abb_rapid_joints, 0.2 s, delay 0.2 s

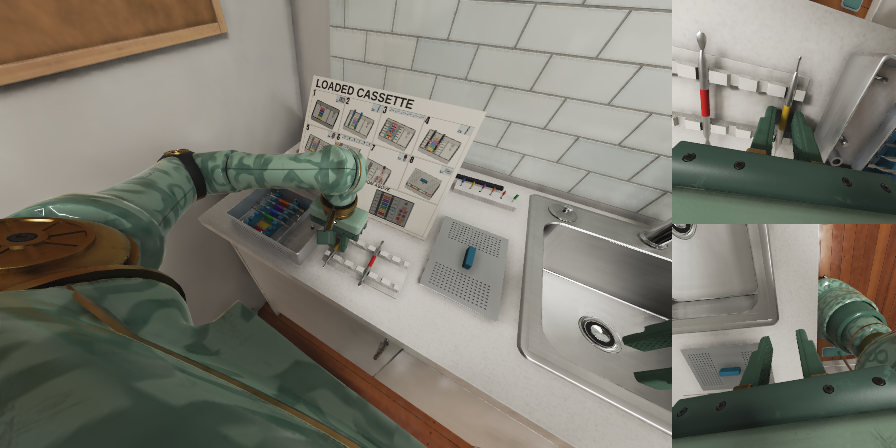R joints 99 58 -79 130 -123 123 110, 364 -230 169, 0 0 -100, -99 -17 0, 30. L joints 64 50 -67 124 114 -123 114, 385 208 27, 0 1 -100, -6 100 1, 20. Torso joints 343. Base. Head 34 50. Camera 128 43 465, 53 36 -77, 55 -83 0
T_ROB_R: MoveAbsJ [99.2,58.2,-79.1,129.8,-123.5,123.2,110.2], vmax, fine, tool0;
T_ROB_R: g_MoveTo 29.8;
T_ROB_L: MoveAbsJ [63.8,49.8,-67.1,123.7,113.7,-122.7,114.2], vmax, fine, tool0;
T_ROB_L: g_MoveTo 20.4;
Set_torso [343.2];
Set_base [0.0,0.0,0.0];
Set_head [33.6,50.1];

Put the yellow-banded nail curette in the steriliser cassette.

T_ROB_L: MoveAbsJ [63.1,49.8,-67.1,123.6,112.7,-122.2,113.7], vmax, fine, tool0;
Set_base [0.0,-0.2,0.0];
